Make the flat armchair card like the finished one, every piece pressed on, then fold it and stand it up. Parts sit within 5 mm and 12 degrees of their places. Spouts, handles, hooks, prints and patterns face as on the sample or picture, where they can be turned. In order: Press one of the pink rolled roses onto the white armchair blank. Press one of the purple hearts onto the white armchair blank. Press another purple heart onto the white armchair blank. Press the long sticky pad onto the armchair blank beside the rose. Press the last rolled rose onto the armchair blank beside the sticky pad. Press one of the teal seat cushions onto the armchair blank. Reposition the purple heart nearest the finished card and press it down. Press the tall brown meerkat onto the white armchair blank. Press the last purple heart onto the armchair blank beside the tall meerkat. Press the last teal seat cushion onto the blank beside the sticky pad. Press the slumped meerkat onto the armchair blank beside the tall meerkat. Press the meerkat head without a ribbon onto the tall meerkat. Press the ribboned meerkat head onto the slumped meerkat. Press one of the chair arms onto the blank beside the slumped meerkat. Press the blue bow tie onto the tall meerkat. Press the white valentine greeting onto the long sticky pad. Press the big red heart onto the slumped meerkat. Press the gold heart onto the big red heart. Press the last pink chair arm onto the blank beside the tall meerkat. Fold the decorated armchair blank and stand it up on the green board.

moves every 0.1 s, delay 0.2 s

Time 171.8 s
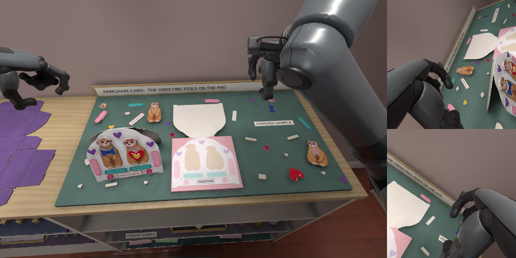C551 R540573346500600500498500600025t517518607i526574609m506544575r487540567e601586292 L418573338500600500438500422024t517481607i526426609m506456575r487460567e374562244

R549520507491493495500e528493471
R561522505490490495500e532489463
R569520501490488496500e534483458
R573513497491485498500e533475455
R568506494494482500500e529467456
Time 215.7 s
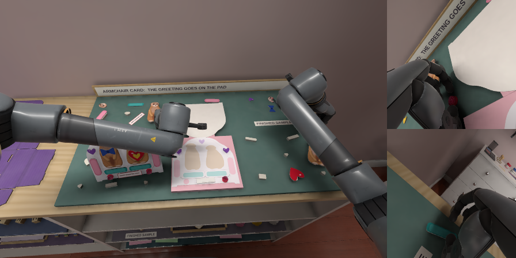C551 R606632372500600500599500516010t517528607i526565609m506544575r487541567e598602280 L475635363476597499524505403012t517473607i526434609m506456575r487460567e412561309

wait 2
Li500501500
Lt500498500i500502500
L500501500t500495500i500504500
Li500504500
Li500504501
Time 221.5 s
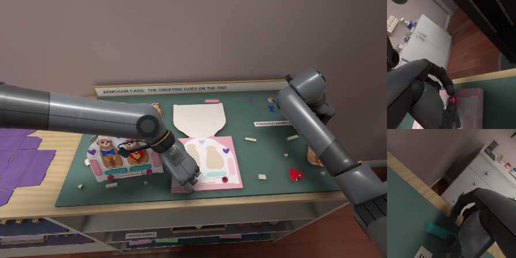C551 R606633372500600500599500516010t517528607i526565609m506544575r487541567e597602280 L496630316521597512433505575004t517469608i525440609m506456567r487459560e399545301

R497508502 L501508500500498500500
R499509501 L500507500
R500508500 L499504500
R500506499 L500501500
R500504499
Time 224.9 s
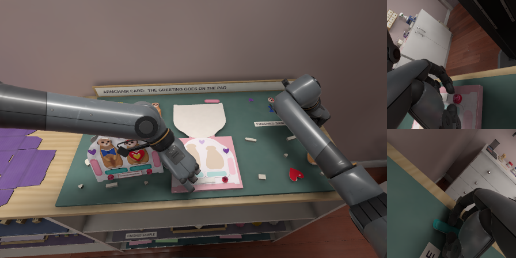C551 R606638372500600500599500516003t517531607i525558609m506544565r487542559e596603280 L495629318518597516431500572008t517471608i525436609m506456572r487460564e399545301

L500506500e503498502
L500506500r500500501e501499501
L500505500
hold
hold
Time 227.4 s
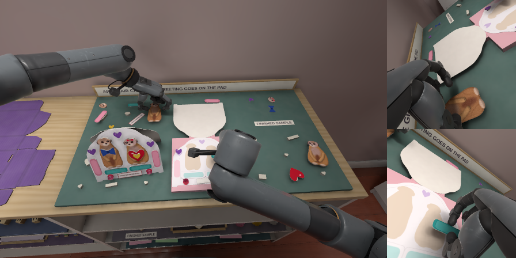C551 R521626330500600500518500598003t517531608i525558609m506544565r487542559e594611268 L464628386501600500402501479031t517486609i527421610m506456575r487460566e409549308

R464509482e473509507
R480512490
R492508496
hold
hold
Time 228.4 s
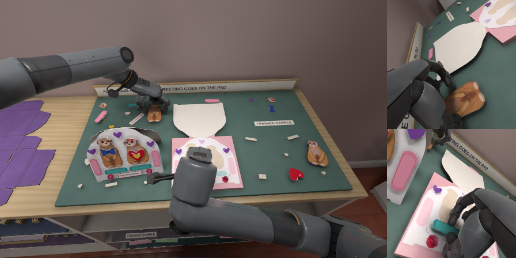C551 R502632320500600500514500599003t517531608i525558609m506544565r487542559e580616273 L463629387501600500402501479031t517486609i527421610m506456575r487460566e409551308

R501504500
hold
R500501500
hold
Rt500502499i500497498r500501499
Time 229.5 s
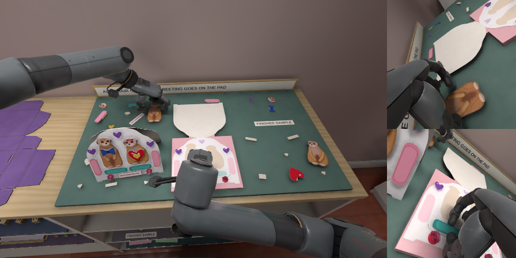C551 R502633319500600500513500599004t517531607i525558609m506544565r487541559e581616271 L463629387501600500402501479031t517486609i527421610m506456575r487460566e409551308

Rm500500506r500499505
R500499500m500500506r500499505
R500495500m500500505r500500504
R500491498499500500500
R501493490496500501500
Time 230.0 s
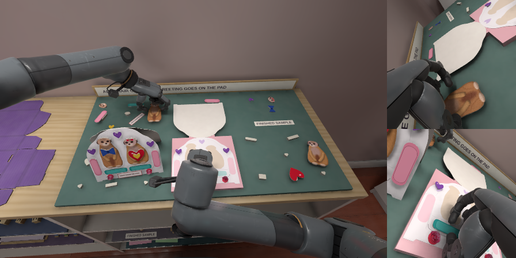C551 R502633319500600500513500599006t517530607i525562609m506544571r487540564e581616271 L463629387501600500402501479031t517486609i527421610m506456575r487460566e409551308

R502498484494500501500m500500501
R502502488495500501500
R501504495498500500500
R500506499
R500507500
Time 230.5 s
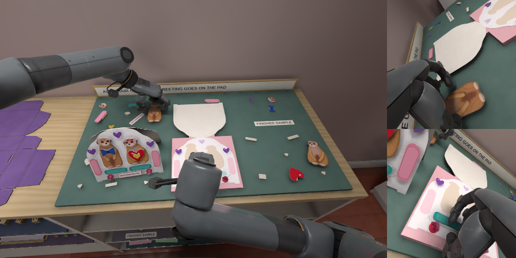C551 R503631315499600494513507599006t517530607i525562609m506544575r487540566e580617269 L463629387501600501402501479031t517486609i527421610m506456575r487460566e409551308

hold
hold
R500497500t500497500i500505501
R499491501499498500500t500496500i500507501e499497507
R495485510501489500500
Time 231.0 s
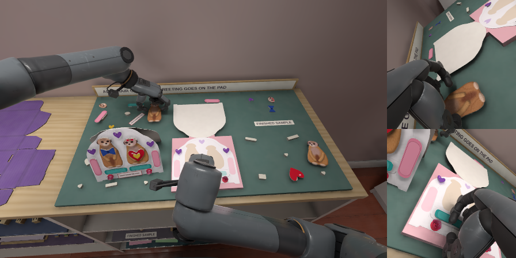C551 R503633314499600494513506599006t517530607i525562608m506544575r487540566e581617269 L463629387501600501402501479031t517486609i527421610m506456575r487460566e409551308

R490482518502479500500i500502500
R487487523502473500500i500499500
R486494526502470501500
R486498527502469501500
R486499527502470502500
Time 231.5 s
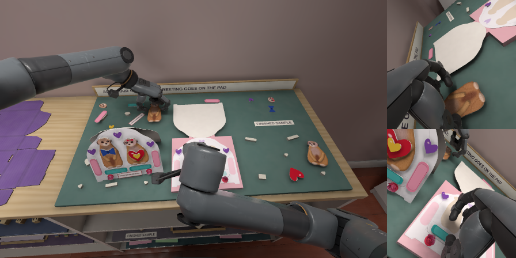C551 R499626321501600495486505599012t517527607i526568609m506544575r487540566e583613276 L463629387501600501402501479031t517486609i527421610m506456575r487460566e409551308

R486501527502473502500
R487504527502478502500
R489507523501487502500
R492510516
R495507508
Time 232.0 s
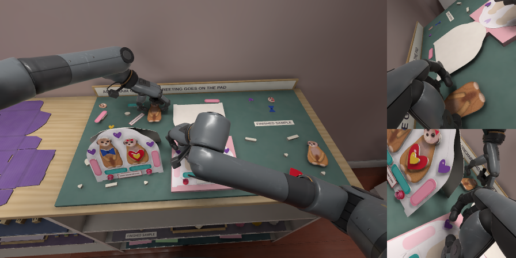C551 R491626336501600500438501579012t517527607i526567609m506544575r487540566e587605285 L463629387501600501402501479031t517486609i527421610m506456575r487460566e409551308

hold
hold
R501500500500500500500
hold
R500501500
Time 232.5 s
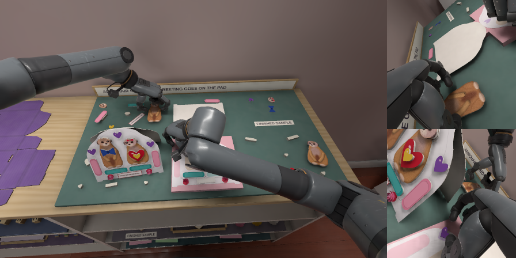C551 R489629340500600500435500576012t517527607i526567609m506544575r487540566e585604287 L463629387501600501402501479031t517486609i527421610m506456575r487460566e409551308

R500504500
R500506500
R500508500
R500508500
R500507500
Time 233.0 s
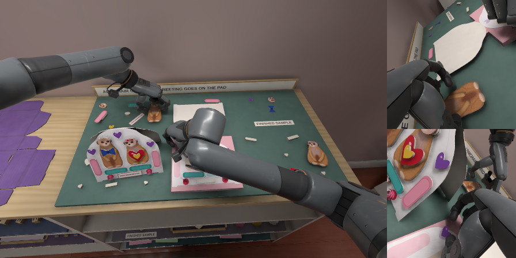C551 R489631340500600500435500576012t517527607i526567609m506544575r487540566e586605287 L463629387501600500402501479031t517486609i527421610m506456575r487460566e409551308

R500506500
hold
hold
R500503500t500502501i500497500
R500504500t500504501i499495500
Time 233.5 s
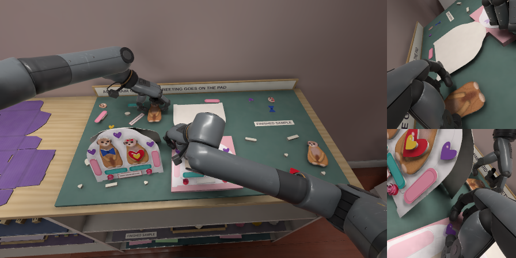C551 R489634340500600500435500576012t517527607i526566609m506544575r487540566e586606286 L463629387501600501402501479031t517486609i527421610m506456575r487460566e409551308

hold
Ri499495500
Ri499495500
Rt500501501i500501500
Rt501499500i500499499
Rt501501499i500497498m500500498r500500498
Rm500500497r500500497
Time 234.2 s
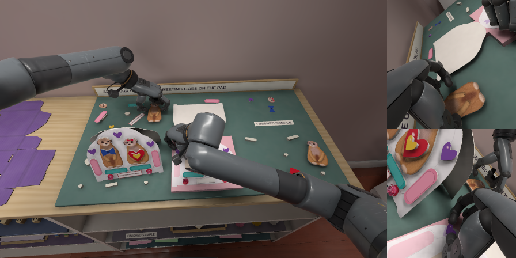C551 R489634341499600500435500576006t517530607i525561609m506544575r487540566e586606286 L463629387501600501402501479031t517486609i527421610m506456575r487460566e409551308

hold
Rt500502500m500500497r500500497
Rm500500497
Rm500500497r500501498
hold
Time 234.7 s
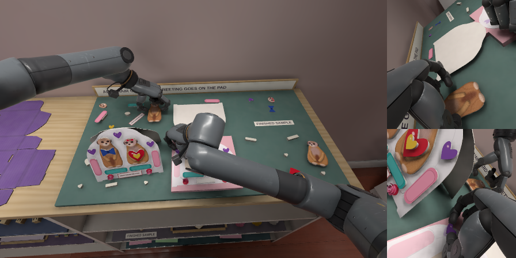C551 R489634341499600500435500576006t517530606i525561608m506544571r487540563e585606286 L463629387501600501402501479031t517486609i527421610m506456575r487460566e409551308

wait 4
Rm500500501r500500501
hold
hold
hold
R501503500502500502500
R501503499503500504500
R501503499504500505500
R501503499504500505500
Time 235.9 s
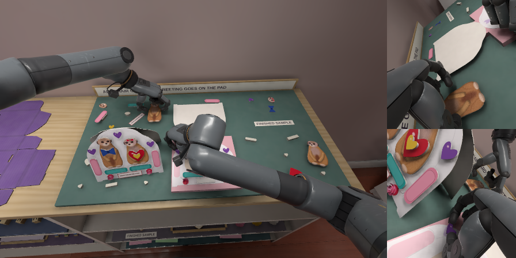C551 R489634341497600502435497576005t517530606i525561608m506544570r487541562e586606285 L463629387501600501402501479031t517486609i527421610m506456575r487460566e409551308

R501503499503500505500e508502491
R501503499503500504500i500495498
Rt500503500i499494497m500500499r500500499
hold
Rt501504500i500493497m500500498r500500498
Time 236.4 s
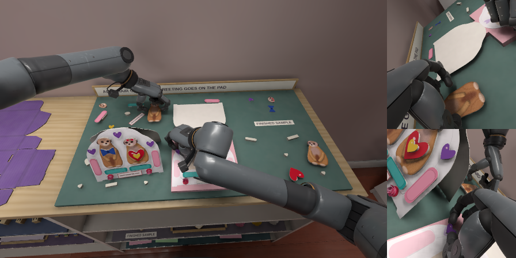C551 R489633340489599508436487576005t517531606i525561609m506544570r487541562e590607280 L463629387501600501402501479031t517486609i527421610m506456575r487460566e409551308

hold
Rt501505500i499491496m500501498
hold
Rt501507499i499490495m500501498r500501498
R501502500
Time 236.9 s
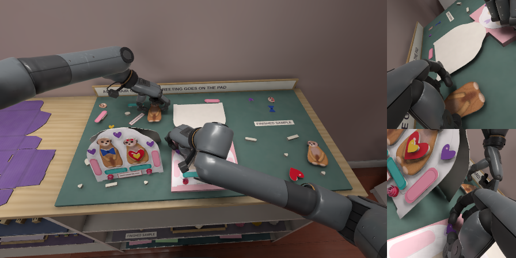C551 R489633340489599508436487576005t517531606i525561609m506544567r487541560e590607280 L463629387501600501402501479031t517486609i527421610m506456575r487460566e409551308

R501501500t502508498i499489494m500500498r500501498
R501500501
R501499500
R500499500t502509496i499489493m500500499r500500499
R500498500
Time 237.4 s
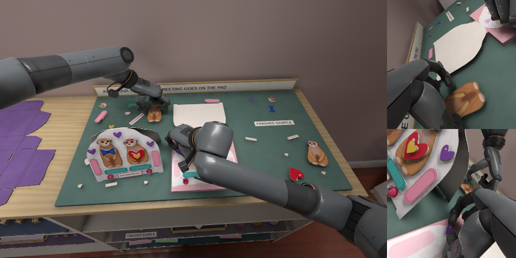C551 R489633340489599508436487576005t517531607i525560609m506545565r487542558e590607280 L463629387501600500402501479031t517486609i527421610m506456575r487460566e409551308

hold
hold
hold
R500501497t502508497i500492496m500500499r500501499
R500501496t502507497i500493496
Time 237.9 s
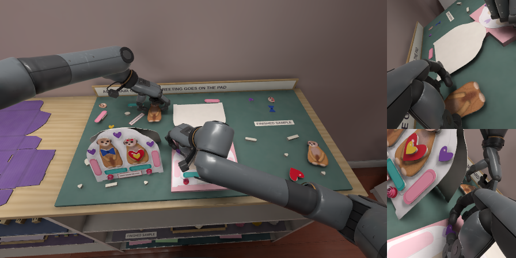C551 R489632340489599508436487576006t516530608i525559609m506545564r487542557e590607280 L463629387501600500402501479031t517486609i527421610m506456575r487460566e409551308

R500502497t502506498i500494497
R501503499t501505498
Ri499495497
Rt501504499i500495498
hold
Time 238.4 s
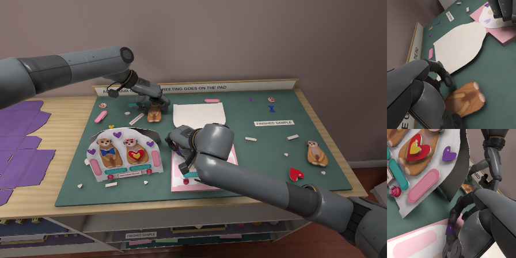C551 R489633339489599508436487576006t517530607i525560609m506545563r486543556e590607279 L463629387501600501402501479031t517486609i527421610m506456575r487460566e409551308

R500502500t501503499
Rt501502499i500496498
R500501500t500501500i500499499 L500502500500501500500
R500499500t500499500i500501500 L500504499500502500500
Ri500502500 L500506499
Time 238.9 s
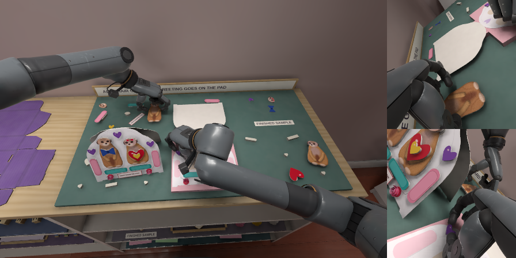C551 R489633339489599508436487576006t517530607i525560609m506545563r486543556e590607279 L463629387501600501402501479031t517486609i527421610m506456575r487460566e409551308

Rt500497500i500503500 L500507500
R500495500t500499500i500504500m500499504r500499503 L500506500
R502492499499500499500m500499507r500499505 L500504500
R508494495492500492500m500499509r500499505
R513498490487500485500t501500501m500500506r500499505
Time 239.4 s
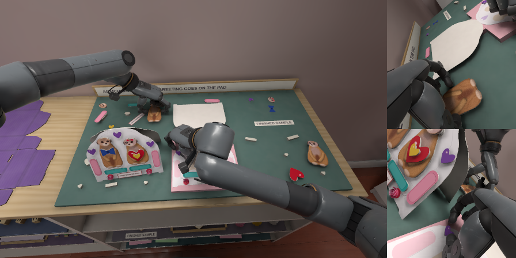C551 R489631339489599508436487576009t517528607i525563609m506544565r486543558e590607280 L463632387501600500402501481031t517486609i527421610m506456575r487460566e410553309

R510501492490500489500m500500505r500499505
R504504497r500499504
R501506500r500499503
R500506499500500499500r500499502
R500504499
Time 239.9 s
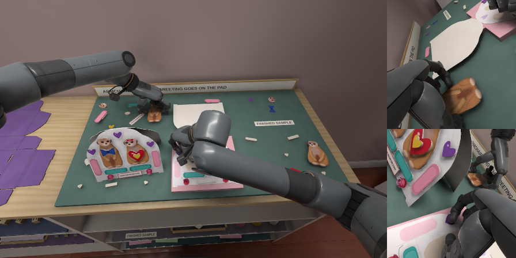C551 R494632336504600494436507576009t517528608i526564609m506543574r487541565e589604285 L463633387501600500402501481031t517486609i527421610m506456575r487460566e410553309

hold
hold
R500498499t500498500i500503501 L500501500t500495499i499505499
R503491502500501500500i500504501 L500502500
R514483514500509501500
R528481528499519503500i500501500 Lt500501500i500499500
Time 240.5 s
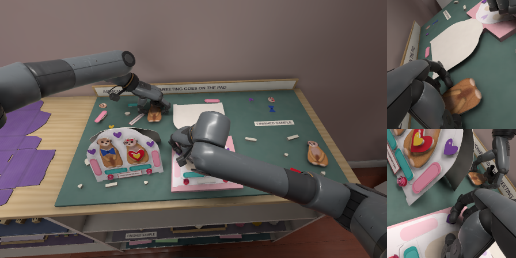C551 R494632336504600494436507576009t517528608i526564609m506543574r487540567e589604285 L463633387501600500402501481030t517486609i527421610m506456575r487460566e410553309

R539488538498526504500 Lt501498500i500502499m500500498r500500498
R545495544498530504500 Lm500500497r500500497
R546499546499531504500e506498498 Lt501496499i500504498
R546500546500531504500e504497500 Li500504499m500500497r500500497
R547500545501531504500 Lt501495499i500504499m500500497r500500497
